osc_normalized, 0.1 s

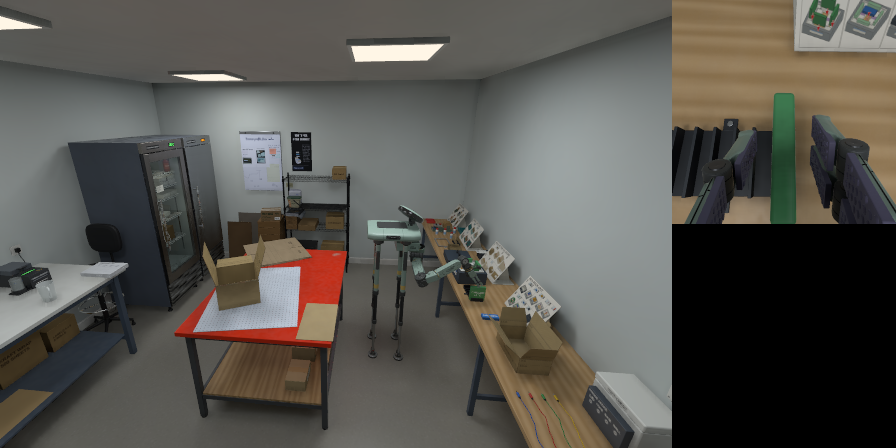R 679 -317 965, 60 -2 -80, -2 -100 1, 44. Base. Camera -295 -2616 2255, -8 94 -33, 100 8 0

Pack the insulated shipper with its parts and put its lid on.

[0.000, -0.001, -0.061, 0.000, 0.000, 0.000, 0.27, 0.000, 0.000, 0.000]
